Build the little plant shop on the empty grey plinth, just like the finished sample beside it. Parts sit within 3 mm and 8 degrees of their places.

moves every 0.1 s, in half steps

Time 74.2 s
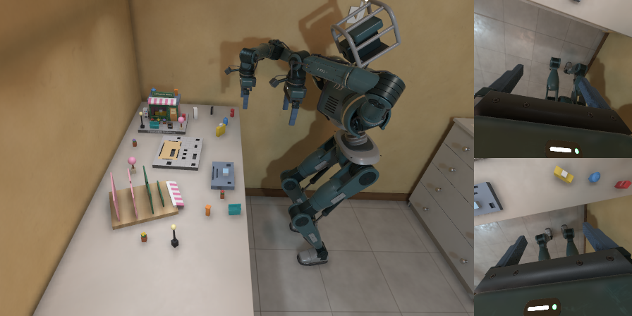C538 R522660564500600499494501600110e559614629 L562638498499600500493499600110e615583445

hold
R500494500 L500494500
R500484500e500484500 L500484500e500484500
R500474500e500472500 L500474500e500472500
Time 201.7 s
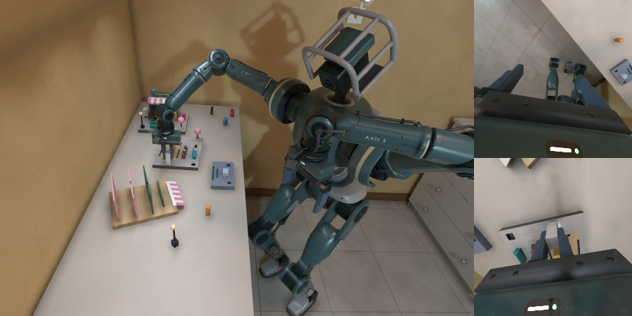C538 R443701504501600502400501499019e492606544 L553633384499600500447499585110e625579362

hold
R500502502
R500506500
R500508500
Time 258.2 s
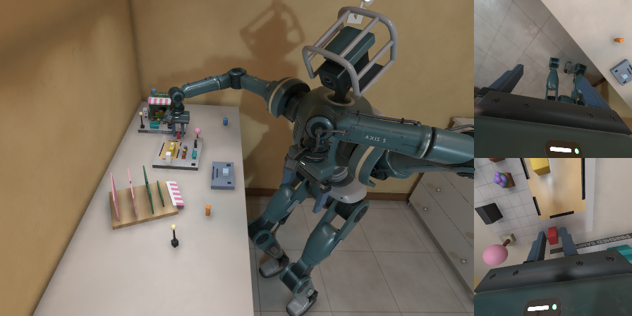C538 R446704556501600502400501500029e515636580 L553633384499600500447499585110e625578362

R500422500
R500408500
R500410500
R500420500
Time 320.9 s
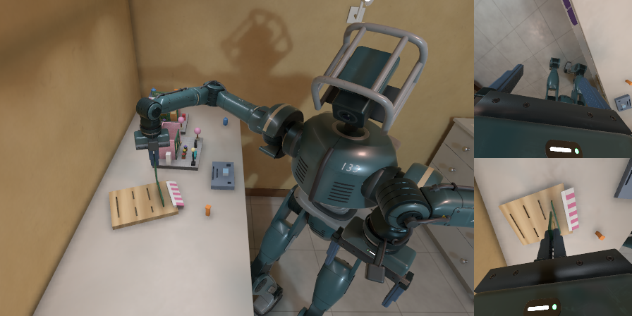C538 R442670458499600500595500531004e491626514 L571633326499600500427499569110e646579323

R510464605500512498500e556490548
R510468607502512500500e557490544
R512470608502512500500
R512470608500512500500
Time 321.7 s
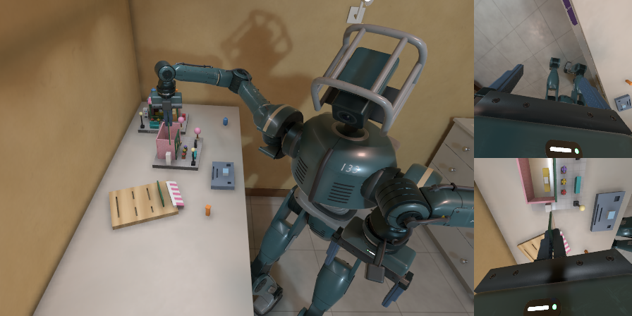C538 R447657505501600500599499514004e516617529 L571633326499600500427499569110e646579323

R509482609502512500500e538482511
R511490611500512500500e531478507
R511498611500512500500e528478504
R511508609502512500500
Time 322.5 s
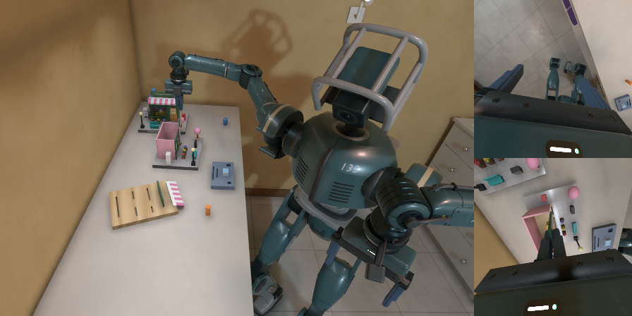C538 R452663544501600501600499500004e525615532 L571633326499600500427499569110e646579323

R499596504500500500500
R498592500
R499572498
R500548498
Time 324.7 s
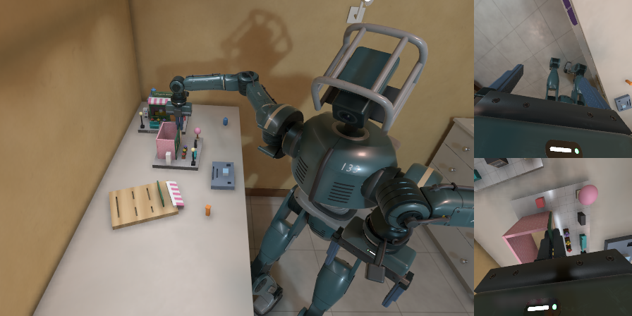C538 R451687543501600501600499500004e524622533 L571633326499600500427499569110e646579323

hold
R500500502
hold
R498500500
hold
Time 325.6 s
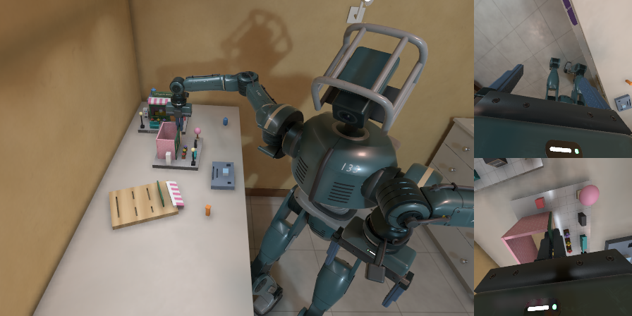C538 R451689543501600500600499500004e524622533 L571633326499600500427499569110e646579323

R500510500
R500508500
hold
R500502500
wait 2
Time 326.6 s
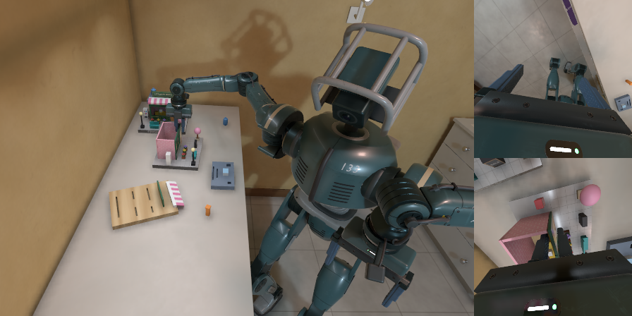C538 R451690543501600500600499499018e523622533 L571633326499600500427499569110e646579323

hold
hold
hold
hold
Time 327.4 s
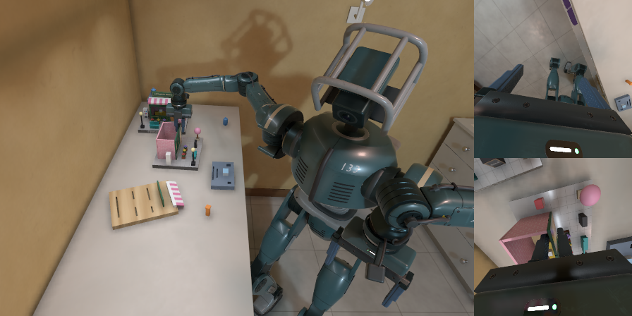C538 R451690543501600501600499499018e523622533 L571633326499600500427499569110e646579323

hold
R500484500
R500466500
R500454500
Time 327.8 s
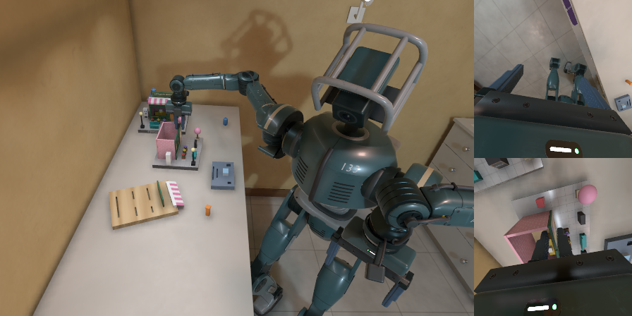C538 R451685543501600501600499499018e524621533 L571633326499600500427499569110e646579323

R500454500
R502462500
R502472500
R500486500
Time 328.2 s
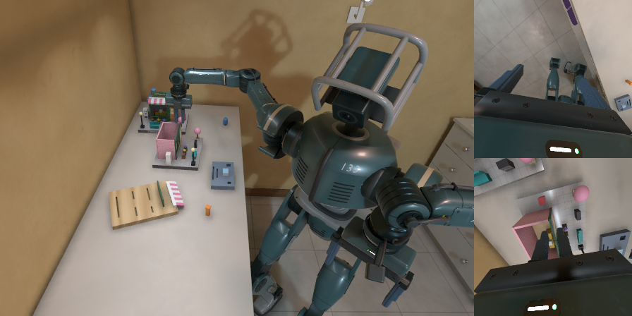C538 R451677543501600501600499499018e525619533 L571633326499600500427499569110e646579323

hold
hold
R500500500 B499500500
B491501500
B476503500
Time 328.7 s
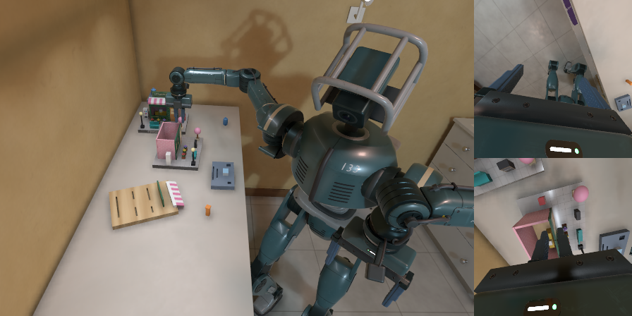C538 R452677544501600501600499499018e525619533 L571633326499600500427500569110e647579324

B461505501
R505498505500500500500 B451507501
R501500502 B448507501
B453506501
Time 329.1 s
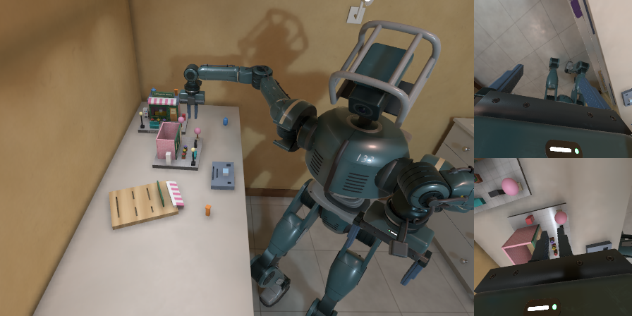C538 R467677556501600501600499499018e540619545 L587633339499600500427499568110e662579336

B464504501
B481503500
hold
hold
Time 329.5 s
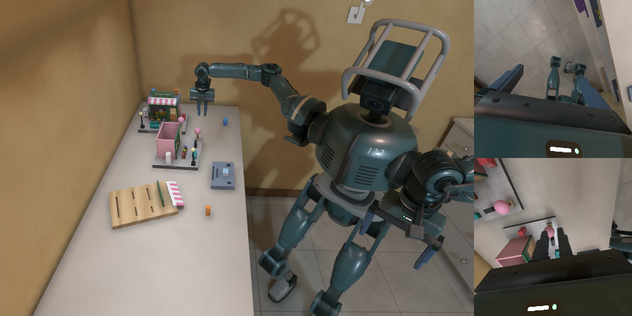C538 R475677562501600501600499499018e548619552 L596633345499600500427499568110e671579342

hold
hold
hold
hold
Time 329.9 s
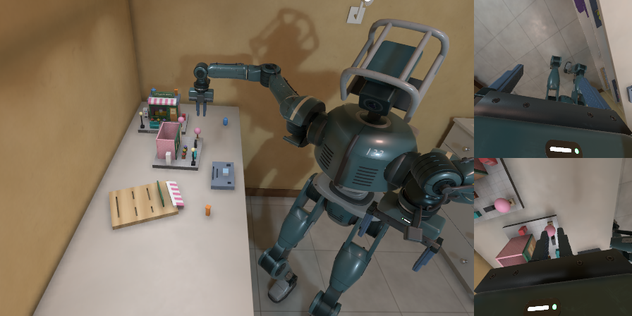C538 R474677562501600501600499499018e547619551 L595633345499600500427499568110e670579342

R508488485500500500526
R516478467
R528484441
R540498419500498500500
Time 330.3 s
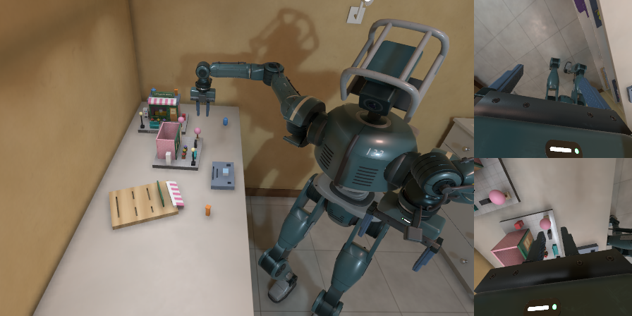C538 R476675557501600501600499499031e551617552 L595633345499600500427499568110e670579342

R544510408
R545516406
R544522408e522500503
R544526408499498498500e514506503
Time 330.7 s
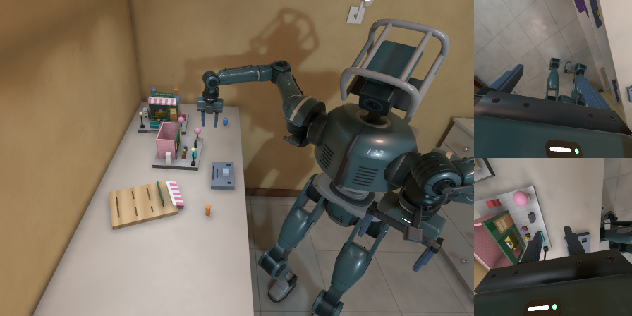C538 R485677538500600502600500500044e558615553 L595633345499600500427500568110e670579342

R545528406e504504501
R544530408e498500500
R544532410e492502500
R543534412498498500500e482504498
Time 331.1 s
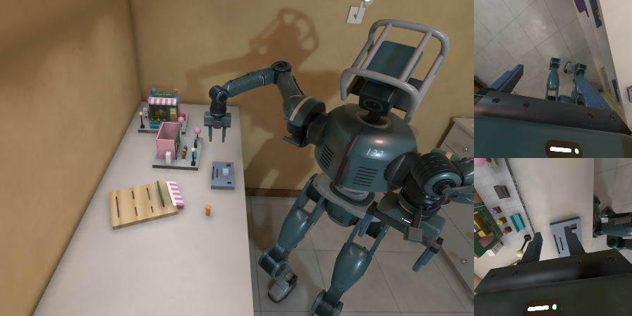C538 R496684515501600502600499501044e558616553 L595633345499600500427499568110e670579342

R541538413e470504495
R540544417e459506492
R536548426e451508489
R530550441500498500500e455510491
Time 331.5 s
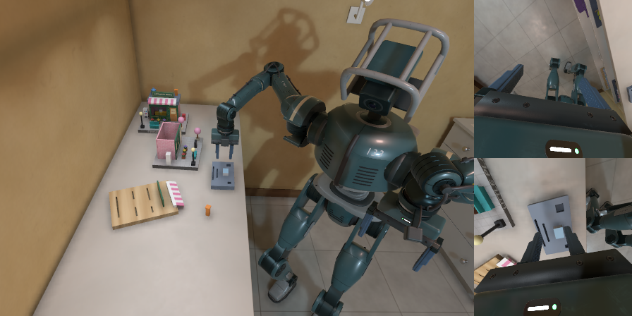C538 R504694498500600501600500502044e550617552 L595633345499600500427499568110e670579342

R519544463
R509534480
R504520493
hold
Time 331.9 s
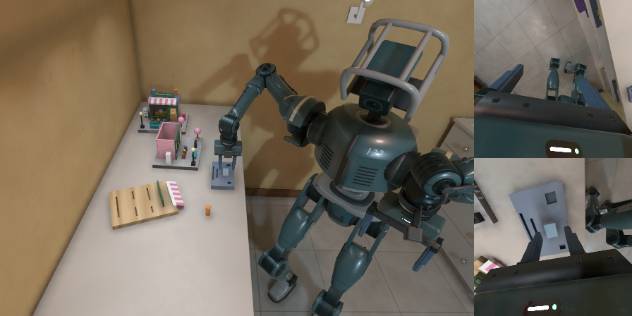C538 R507701492500600502600500503044e544618550 L595633345499600500427499568110e670578342

hold
R500500500
R498502500
R496508501
R493516504
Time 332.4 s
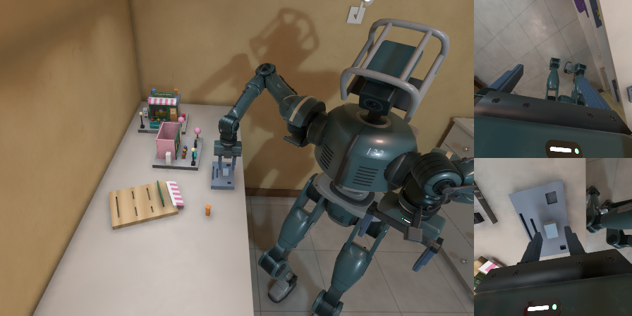C538 R506702492500600501600500503044e543619550 L595633345499600500427499568110e670578342

R495520503
R498522501
R500518500
R498514500500500502500
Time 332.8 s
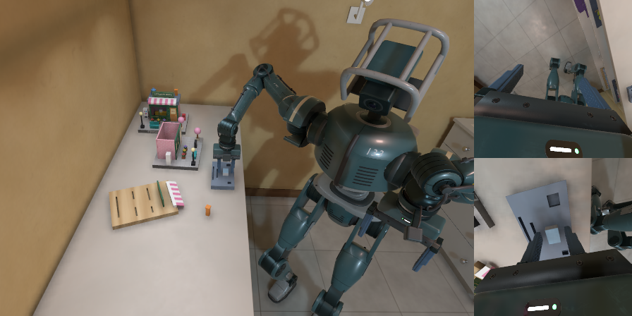C538 R506706493500600501600500503044e541619549 L595633345499600500427499568110e670578342

hold
hold
hold
R500500500500500500471
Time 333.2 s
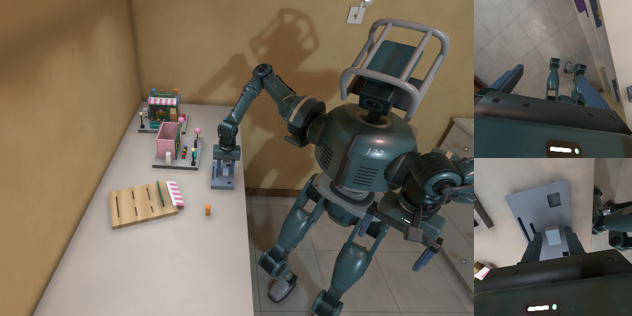C538 R505707493500600501600500503044e541619549 L595633345499600500427499568110e670578342

hold
hold
hold
hold
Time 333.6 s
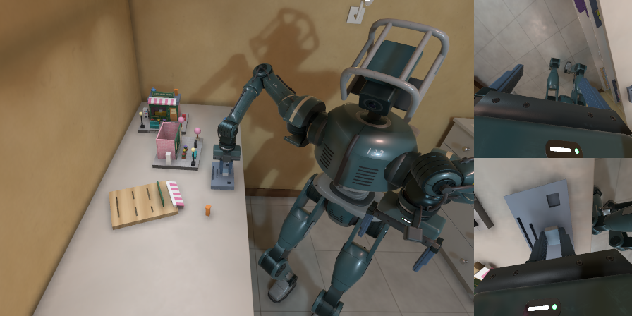C538 R505707493500600501600500503023e541619549 L595633345499600500427499568110e670578342

hold
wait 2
R500470500
R500438500e532496512
R500414502500496500500e540498514
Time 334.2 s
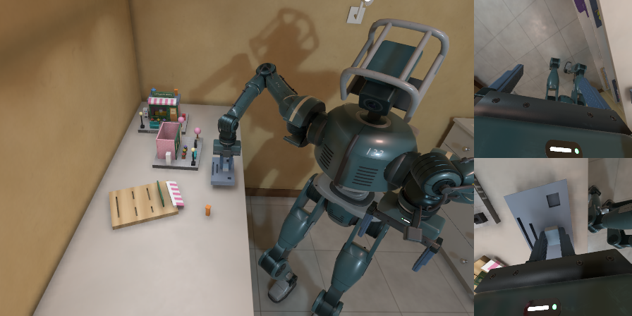C538 R505699493500600501600500504023e544618550 L595633345499600500427499568110e670578342

R495402505500490500500e537500511
R483414510500478500500
R474436514500466500500
R469456517500462500500
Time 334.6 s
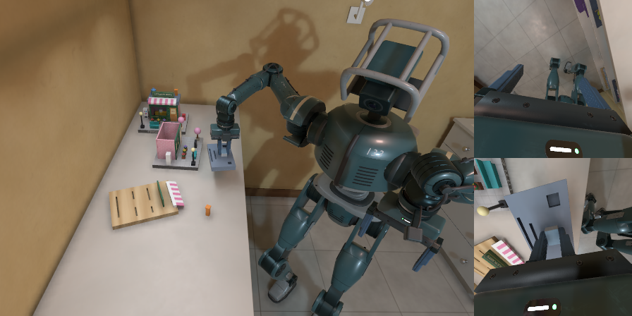C538 R501682495500600501598500522023e549618552 L595633345499600500427499568110e670578342

R470466515500462500500
R470474515502462500500
R469478517502460500500
R469480517500460500500
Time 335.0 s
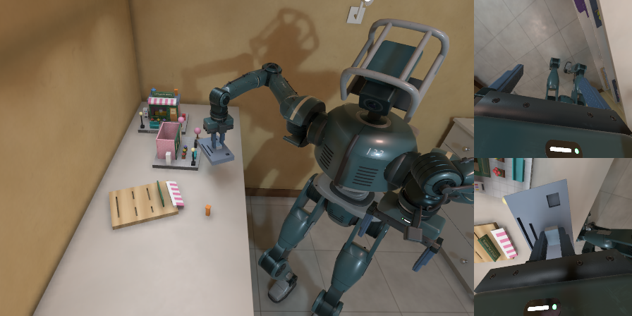C538 R495677499500600501587499549023e548618551 L595633345499600500427499568110e670578342

R470482515500462500500e490512500
R470484515500462502500
R469484517500460502500
R469486517502460500500
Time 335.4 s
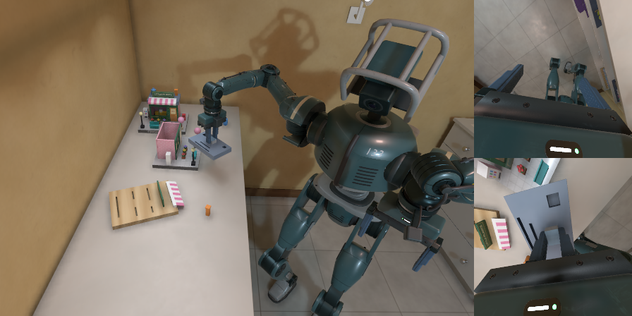C538 R488673502500600501569499572023e546620551 L595633345499600500427499568110e670578342

R470488515502462500500
R470488515500462500500
R469488517500462500500
R471490518500462500500
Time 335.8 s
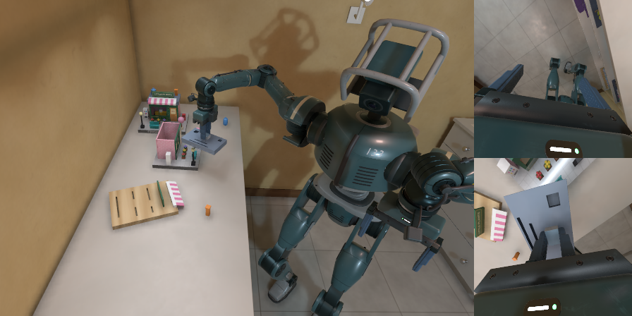C538 R482671506501600501546498589023e542620550 L595633345499600500427499568110e670578342

R472490516500460502500
R470490515501460502500
R470490515502462500500
R469492517500462500500e483510494
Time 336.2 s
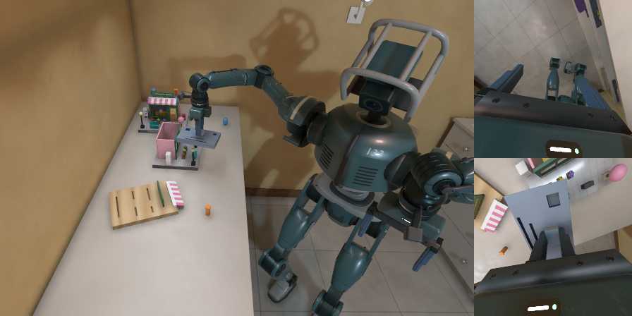C538 R476669510501600502518498598023e539620548 L595633345499600500427499568110e670579342

R470492515500462500500
R472492516500460500500
R472492516500460500500
R469494517500462502500
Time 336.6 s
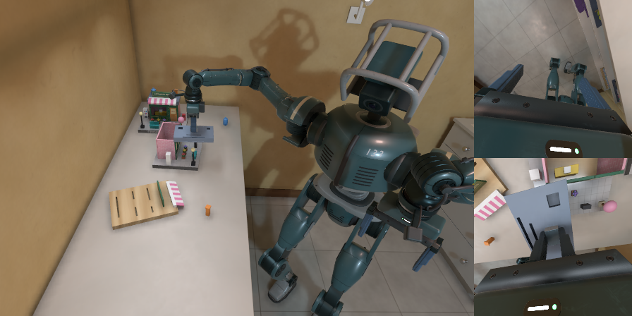C538 R469667513501600501489499599023e535621547 L595633345499600500427499568110e670579342

R469494517501462502500
R470494515502462500500
R472494516500462500500
R470494515500460500500
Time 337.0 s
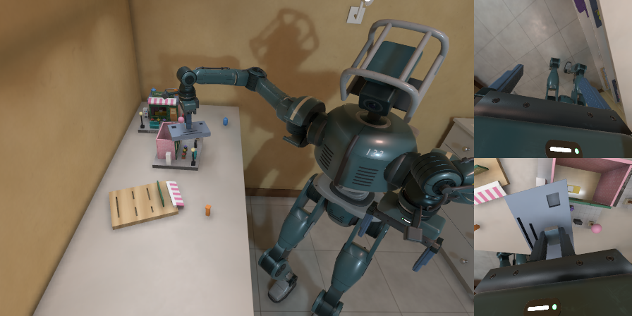C538 R464667516501600502464499593023e531622545 L595633345499600500427499568110e670579342

R469494517502460500500
R470494515502460500500
R471494518500462500500
R471496518500462500500
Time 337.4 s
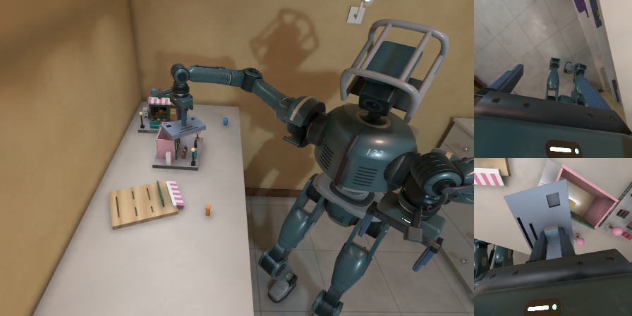C538 R456665521501600502436499577023e527622542 L595633345499600500427499568110e670579342

R470498515500462502500
R470498515500460502500
R469498517502460500500
R470500515502462500500
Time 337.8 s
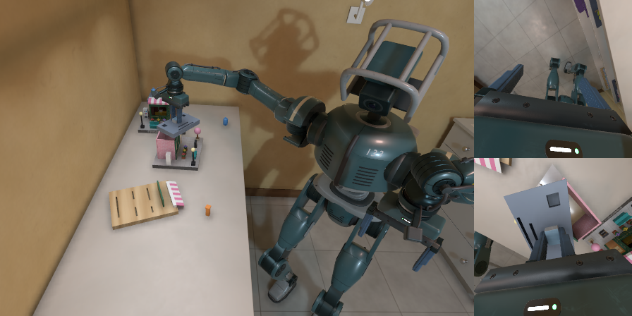C538 R450665524501600502417499555023e522623539 L595633345499600500427499568110e670579342

R470500515500462500500
R471502518500462500500
R471504518502460500500
R470508515502460500500
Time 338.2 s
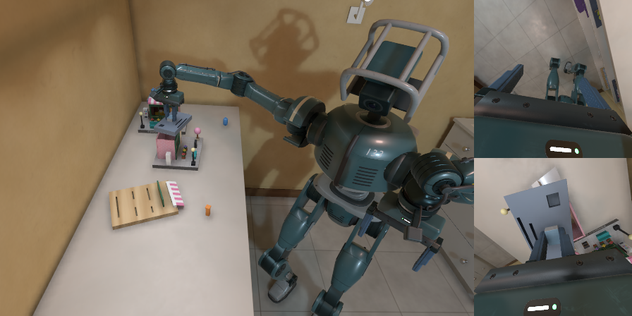C538 R443666528501600502404500529023e517624535 L595633345499600500427499568110e670579342

R470512515500462500500
R472518516500464500500
R476526515500468502500
R484532508500478502500
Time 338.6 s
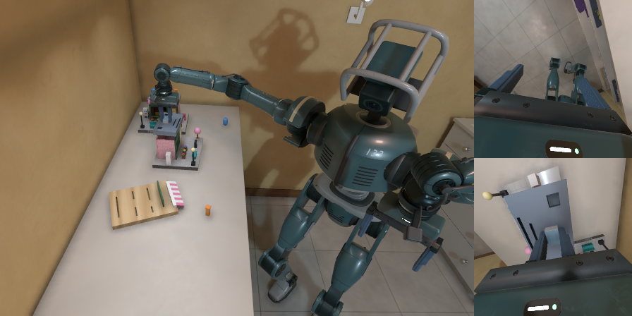C538 R438671531501600501400501504023e512626531 L595633345499600500427499568110e670579342

R491534504502488500500
R496522501
hold
hold
hold
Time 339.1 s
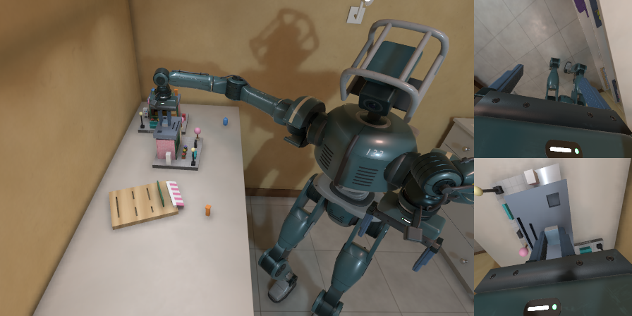C538 R437675531501600502400501501023e511627530 L595633345499600500427499568110e670579342

R502500499498500500500
R502502499
R502502499
R502504499
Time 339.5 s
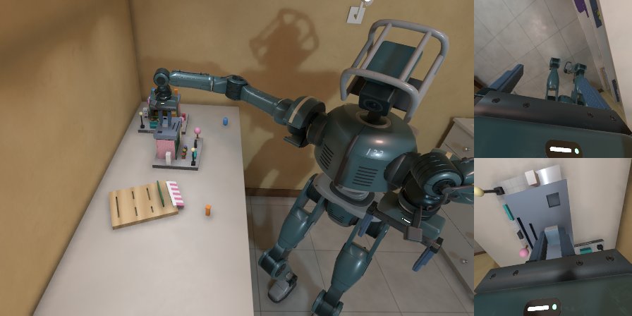C538 R437675531501600501400501501023e512627530 L595633345499600500427499568110e670579342

R502504499
R502504500
R500504500
R500504500
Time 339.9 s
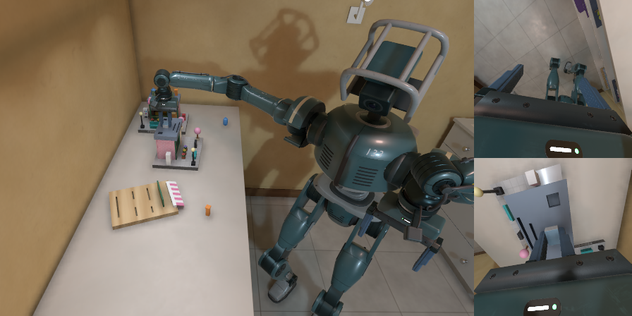C538 R438677531501600502400501501023e512627531 L595633345499600500427499568110e670579342

R500506500
R500506500
R500506500
hold
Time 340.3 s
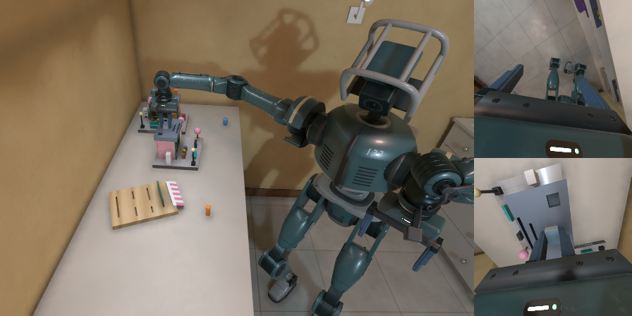C538 R438678531501600502400501501023e512627530 L595633345499600500427499568110e670579342

hold
hold
R500500500498502500514
hold
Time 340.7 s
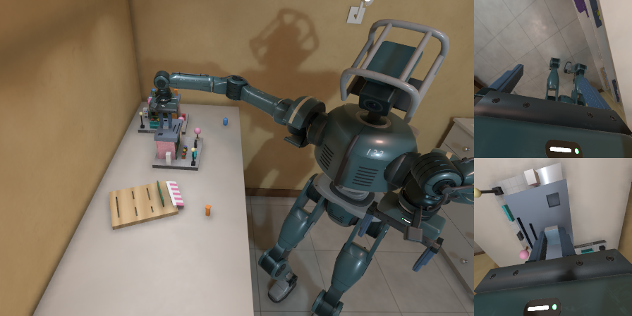C538 R438678531501600502400501501025e512627530 L595633345499600500427499568110e670579342

hold
hold
hold
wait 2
R501478494500498502500
